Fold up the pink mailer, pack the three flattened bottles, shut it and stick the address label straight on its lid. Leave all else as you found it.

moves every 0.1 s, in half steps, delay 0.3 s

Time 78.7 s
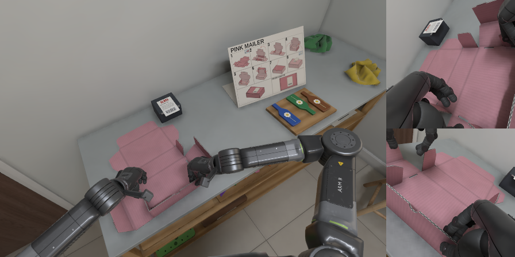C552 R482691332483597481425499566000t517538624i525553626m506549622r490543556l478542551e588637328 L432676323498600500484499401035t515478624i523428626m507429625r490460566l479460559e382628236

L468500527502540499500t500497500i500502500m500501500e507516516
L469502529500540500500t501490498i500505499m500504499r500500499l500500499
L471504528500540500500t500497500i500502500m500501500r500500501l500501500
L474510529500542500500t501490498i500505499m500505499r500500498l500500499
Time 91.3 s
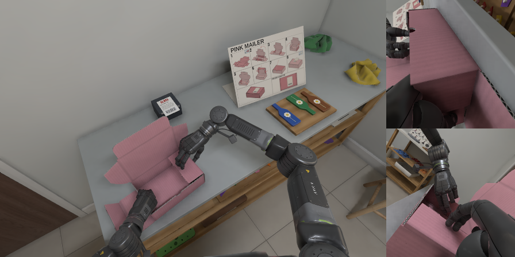C552 R475686350468592476427460445051t515513624i524579625m506580625r490540566l478539559e567659332 L429698321449558563423501436000t511459623i524446626m506446624r490457556l478458551e380661222

R499532498493500510500i500497500r500501498
R496532495498500501500i500497500l500500499e497510497
R493532494505498491500r500500499
R492536492509500485500i500499500
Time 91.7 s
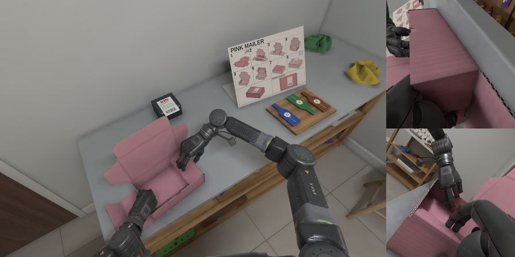C552 R476691350465590474428456446045t515517624i523577625m506577625r490540563l479539557e567663331 L429698321449558563423501436000t511459623i524446626m506446624r490457556l478458551e380661222

R491538491510500483500t500501500i500501500r500499502
R491536489510500483500t499500500m500501500l500500501
R491534489506500484500t499499500i500502500m500502500r500498504
R490532487501498487500t500499500i500502500m500503500r500499506
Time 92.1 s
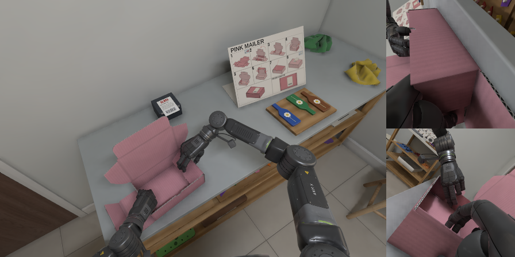C552 R475693350469593479427463443044t515517624i523575625m506575625r490542558l479539556e567660331 L429698321448558563423501436000t511459623i524446626m506446624r490457556l478458551e380661222

R492530488498498490500i500502500
R495524489i500497500m500497500r500499512l501500503
R499504494493498499500t501515498i500494499m500494499r500499510l501500501
R505484498491498504500t502530494i499487498m500488497r500499507l500501499
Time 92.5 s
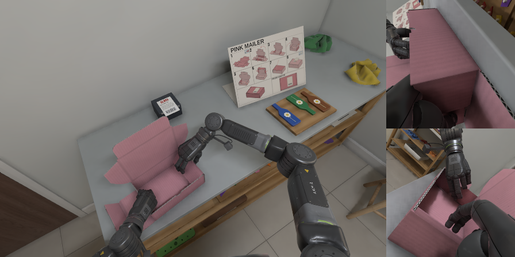C552 R474694350475596486424472442048t515514624i523577625m506577625r490542555l478539557e566659332 L429698321448558563423501436000t511459623i524446626m506446624r490457556l478458551e380661222

R513482505488498508500t504541489i499483497m499484495r500500502l501500497
R517488510488500508500t504537489i499487497m499488496r499501498l501500497
R512508508492500506500t502525493i499490498m500491499l501501498
R504524500t499509498i500496499m500497501r500501497l500500498e499508498
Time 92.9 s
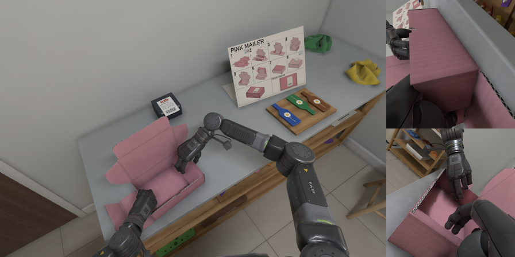C552 R474693349476596485424472442042t515515624i523572625m506572624r490541560l479539558e566659332 L429698321449558563423501436000t511459623i524446626m506446624r490457556l478458551e380662222

R498532495t498501501i500499501m501500502l500500498
R496538495t497498501i501502501m500502501r500501498l500500498
R495540494t499497501i500502501m500503501l500501498
R498536496t500502500m500501500r500498500
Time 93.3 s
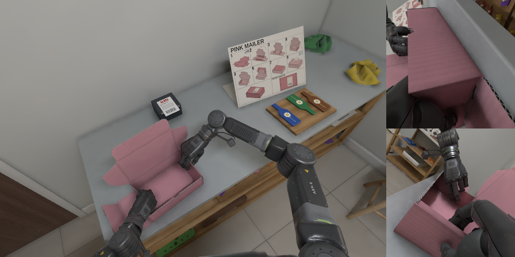C552 R476693351472594480426466442012t517535621i523562623m506562623r490543558l479540555e567659332 L429698321448558563423501436000t511459623i524446626m506446624r490457556l478458551e380662221

R503526497t501515495i499494498m500495498r500498501
R504512498t503527489i499488496m500489495
R503500497t503529488i499487496m499488495r500499500l500501499
R501488497t504530487i499488496m499490496
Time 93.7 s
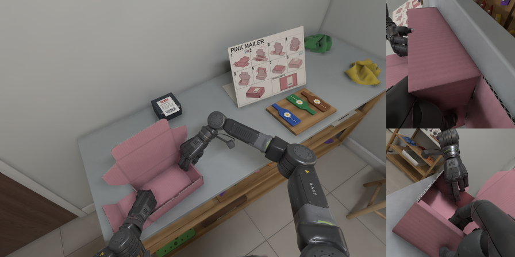C552 R475694351471594482426465442020t516529623i523564624m506565624r490544557l478541553e567660332 L429698321448558563423501436000t511459623i524446626m506446624r490457556l478458551e380662222

R501488497m499490496l500501499 Li498510497
R502488499497500499500t504531486i498488496m500490496
Rt504532485m500490496r500500498
R504494500t504532485i498488496m500489496
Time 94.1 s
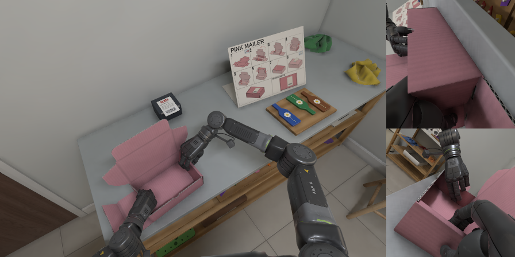C552 R476694351473594481426467442011t515533622i523559623m505559622r490544558l478541552e567660332 L429698321448558563423501436000t511459623i524446626m506446624r490457556l478458551e380662222

Rt504533485i498487495m500488495
R505496502499502498500i498486495r500499499
Rt504533485i498486495m499488495
Rt504533484i498486495m498488495
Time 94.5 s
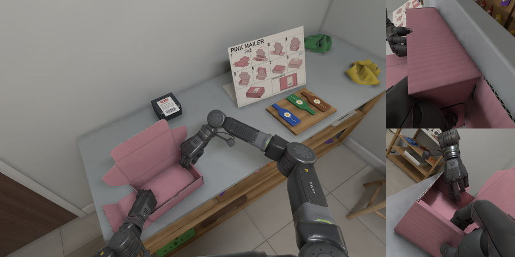C552 R476693351473594481426467442008t515534623i523557624m506557623r490544557l478542551e567659332 L429698321448558563423501436000t512459623i525446627m506447624r490457556l478458551e380662221

R503498501
Rt504532484i497485494m499487493
R503498501
hold
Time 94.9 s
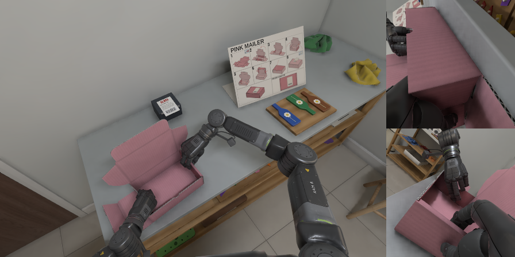C552 R477692351474595481425468442004t516537623i524556624m506556624r490544557l478542551e567659332 L429698321448558563423501436000t512459623i525446627m506447624r490457556l478458551e380662221

R502500499
hold
hold
hold
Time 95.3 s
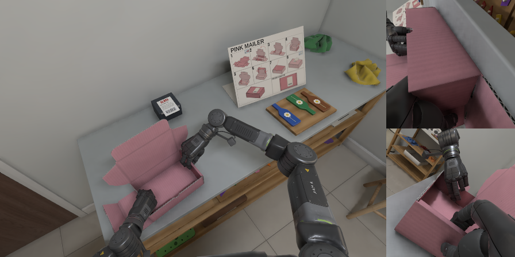C552 R477692351474595481425467442004t515537623i524556625m505556624r490544557l478542551e567659332 L429698321448558563423501436000t512459623i525446627m506447624r490457556l478458551e380662221

R499502498t504529486i497486494m501488494
R498506496t503524490i498489495m501491496
R498510495500502500500t502520493i498491497m500493497
R497512493t501517494i498493497m499495498r500500499
R496514491t501516495i498494498
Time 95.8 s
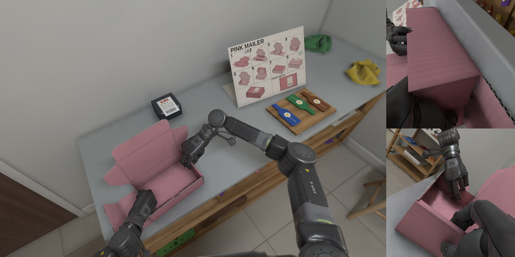C552 R477693352474595481425467443004t516537623i523556625m506556624r490544557l478542551e567659332 L429698321448558563423501436000t512459623i525446627m506447624r490457556l478458551e380662222

R495520489499500498500t501514495i499495498m500496499
R495524489t501513496i500496499m500497499 Li497510496m500505498
R494528487i500497499m500498499
R492532486498500496500t501512497m500497499
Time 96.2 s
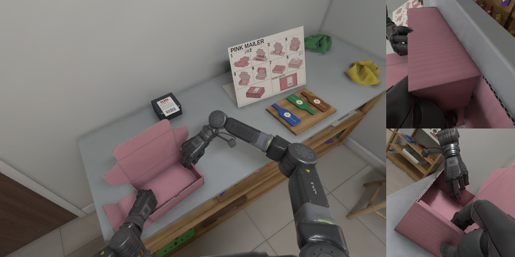C552 R477694351473594482424467443005t515535624i523556624m506556624r490544556l478542551e568660332 L429698321448558563423501436000t512459623i525446627m506447624r490457556l478458551e380662222

R491536484
R493538484497500497500t501512497
R493538485m500498499
Rt501512496
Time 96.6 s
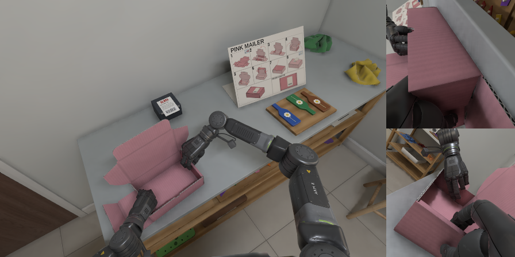C552 R477694351472594483424467444006t515534624i523555624m506556624r490544556l478542551e568660331 L429698321448558563423501436000t512460623i525446626m506446624r490457556l478458551e380662222

hold
hold
hold
hold
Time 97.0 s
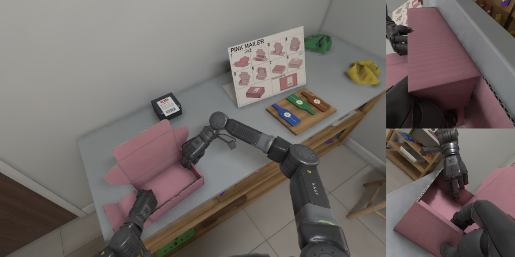C552 R477694351471594483424467444006t515534624i523555624m506555624r490544556l478542551e568660331 L429698321448558563423501436000t512460623i525446626m506446624r490457556l478458551e380662222

Rt501511497 L501506502
L505504506
L510502509
R493534485t500509498i500499499m500499499 L510500509t504489496i498507497m500504499
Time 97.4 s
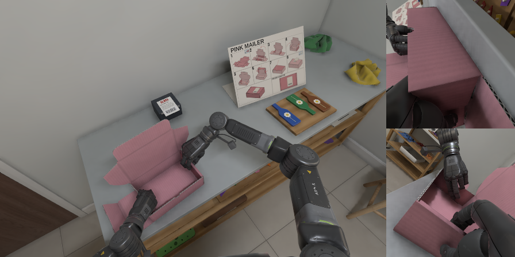C552 R477694351471594483424467444006t515534624i523555624m506555624r490544556l478542551e568660331 L429698321448558563423501436000t512460623i525446626m506446624r490457556l478458551e380662222

R493526485t500503500i500499500m500499500 L507498506t501496499i499503499m500501500
R494514487t500499500i500501500m500501500 L501498502t499500500i500501500m500499500
R494504487i500502500m500502500 L497496499t499501500i500499500m500498500
R497494488t500499499i500503500m500503500e495490504 L497494497t499501500i500499500m500497500
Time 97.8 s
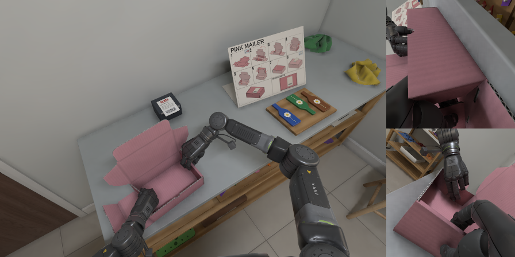C552 R477694351471594483424467444006t515533624i523555624m506555624r490544556l478542551e568660331 L431698323448558563424501436000t512460623i525446627m507447625r490457556l478458551e380662224

R499486492500498496500t501500499i500503500m500503500 L497494497t500502500i500497500m500497500
R500476496505500491500 L498490495t500501499i499499499
R500460496510500487500t501494500i500510501m500510501r500500503l500499501 L500470491t501507500i499492499m500493500r500501502l500501502
R498444496512500482500t500486500i500516501m500516501r500499504l501498505 L505446487t502515500i499487499m500488500r500503504l500501503
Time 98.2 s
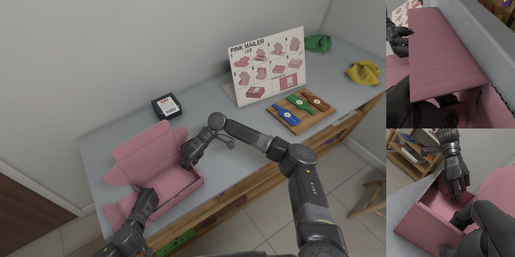C552 R476694350473595482424468444012t514530624i523557624m506557624r490544556l478542551e568660331 L431697323448558562423500436003t512463624i525444627m507445625r490457556l478458551e380662224

R491422491512502482500t500485501i500517501m500516501r500498507l500499503 L501420478498502495500t503516500i500486499m500486500r500502506l500502503
R479410478511504484500t500492501m500510501r500499504l501499505 L492412468492504486500t502510500l501502505
R456432452508506488500l501499504e472456510 L478424461488506477500t501503501r500500503l501501503
R436472430508506488500t500501500m500502500r500498504 L468446457484510470500r500500502l500500503
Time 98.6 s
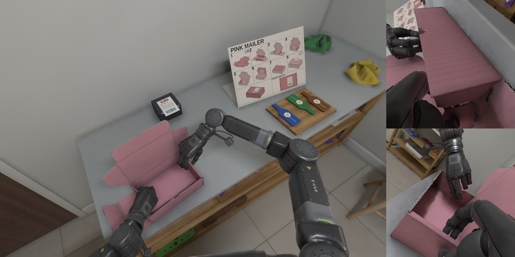C552 R476687350481597487422477442027t515524624i523566625m506567624r490543558l478541553e567654333 L431692322448558562423500436017t513469624i524437626m507438625r490458558l478459552e379659224

R432524425508506488500m500501500 L457464458483510466500r500500502l500500502
R442556438508506488500r500499503l500500501 L454468461482510464500r500500502
R466582463509506490500l500500501 L457472462482510464500r500500502
R486588484508506492500e488526497 L459474461482512464500r500500502l501500501
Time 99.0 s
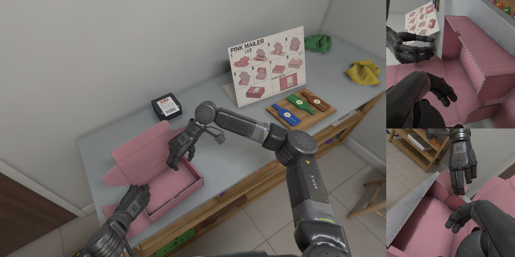C552 R469675342490599493418488444046t515516625i523577625m506577625r490541563l479539558e562646335 L428678315459569560421506439036t514479625i524428625m507428625r490459563l478460557e375647215

R499580498506504493500e497524497 L460480463482512464500
R502560499e497518497 L459486468482510464500t500497499i499502500m500502500l500500501
R502534499501502497500e497514499 L460500470482510464500t501495499i499501500m500501500
R502512499 L460512474482512464500t501491498i499503499m499503499r500500498l500500499
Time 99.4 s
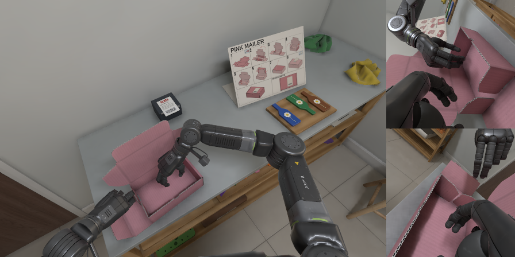C552 R461689334498600499415498447045t515517624i523577625m506577625r490540566l478539559e557649335 L420673307481583553420518443035t515478625i524428625m507428625r490460565l478461558e373640201

L462528480482512464500t501500500i500499500m500499500r500501500l501500500
L462536484482512464500t500497500i500502500m500502500r500500499e502522504
L466540487483510466500t499504501i501500501m500500501r500500501
L468538488484510470500t500499500
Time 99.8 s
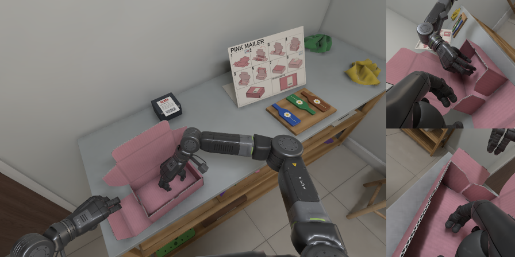C552 R461697334500600500414500448045t515517624i523577625m506577625r490540566l478539560e556652335 L412673301505590543421530446029t515474624i523429625m506430625r490459566l478461559e373642194

L474532492489508476500t500503500
L482524493492506482500t500502500i500501500
L491512495
hold
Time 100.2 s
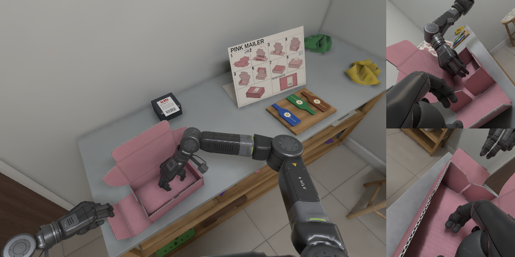C552 R461697334500600500414500448045t515517624i523577625m506577625r490540566l478539560e556652335 L406680298529590532426542448029t515474624i524430625m506430625r490460566l479461559e373647195

hold
hold
hold
hold
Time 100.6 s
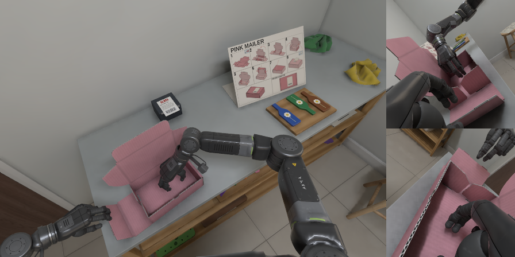C552 R461697334500600500414500448045t515517624i523577625m506577625r490540566l478539560e556652335 L403683297537589528428546448030t515476624i524431625m506430625r490460566l479461559e373649197

R503500501
R504500500 L504498498
hold
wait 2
R502506499 L508514503t500496500i500505500m500505500
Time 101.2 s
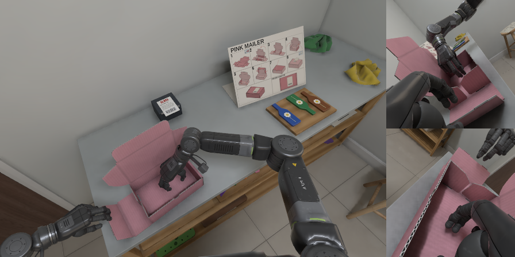C552 R462697334500600500414500448045t515517624i523577625m506577625r490540566l478539560e557652335 L404683296537589528428546448030t515476624i524431625m506430625r490460566l479461559e373649197

R501514497 L516530506
R501518497 L521540508t500496500i500505500m500505500
R501518497 L521536508500500500500t500496500i500505500m500505500
R503518497 L515524504i500505500m500505500
R502516495 L507510501t500497500i500505500m500505500
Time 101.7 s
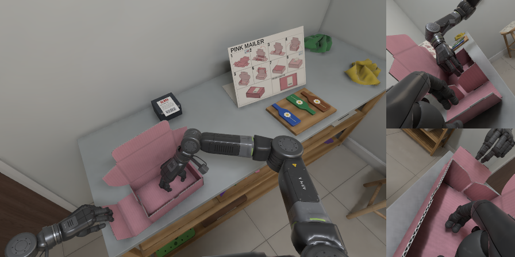C552 R462699334500600500414500448045t515517624i523577625m506577625r490540566l478539560e557653335 L405687297537589528428546448022t515472624i524435625m506434625r490460566l479461559e374650197

R503518497i501501500 Lt500497500i500506500m500505500
L501500502t500496500i500506500m500505500
Lt500496500i500506500m500505500
R505518498500498500500i501503501m500502501 L503500501t500496500i500506500m500505500
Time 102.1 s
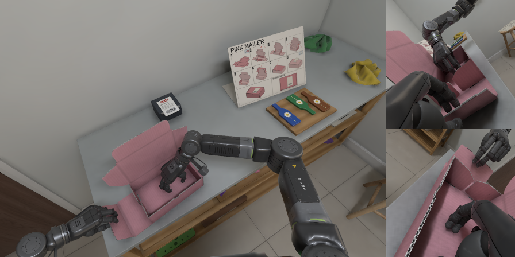C552 R461700334500600500414500449046t515515624i523576625m506577625r490540566l478539560e557654334 L407692298537589528428546448013t515469624i524441626m506440625r490460566l479461559e374653199

Lt500496500m500505500
Rt500502501 Lt500496500m500504500
Lt500497499i499504499m500501499
Rt499502500i501504500 L503496501t501489496i498507497m500504497r500500498l500500499
